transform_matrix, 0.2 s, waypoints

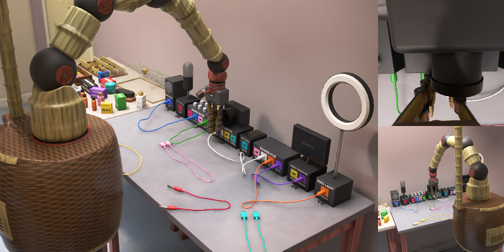R 699 58 857, -1 0 -100, -4 -100 0, 20. Base. Camera -467 -1245 1697, 56 71 -43, 78 -62 0
matrix: 0.999 -0.042 -0.009 0.699 -0.042 -0.999 0.003 0.058 -0.009 -0.002 -1.000 0.857; gripper: 0.020
base: 0.000 0.000 0.000

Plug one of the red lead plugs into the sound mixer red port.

matrix: 0.999 -0.033 -0.006 0.684 -0.033 -0.999 -0.001 0.057 -0.006 0.001 -1.000 0.892
